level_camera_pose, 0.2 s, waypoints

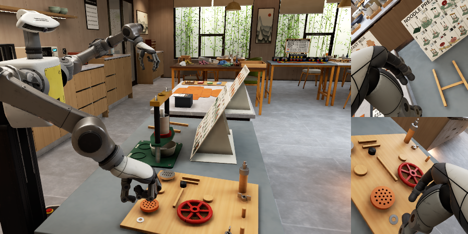R -96 416 599, -3 100 9, 99 1 15, 13, tips 16 30 122, 18 71 124, 7 47 80, -11 43 71. L -157 159 1515, 0 100 0, -98 0 21, 49, tips 13 -18 134, 25 -83 136, 7 -84 135, -11 -43 71. Base. Camera 492, 0 29 96, 100 1 0
R476604400497600509599501515013t500500500i500500500m500500500r500500500 L461540629500600500402500521049t500500500i500500500m500500500r500500500 B500500500

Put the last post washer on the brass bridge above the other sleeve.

R476608397497600508599501514013 L461540629500600500402500521048t500501500r500499499
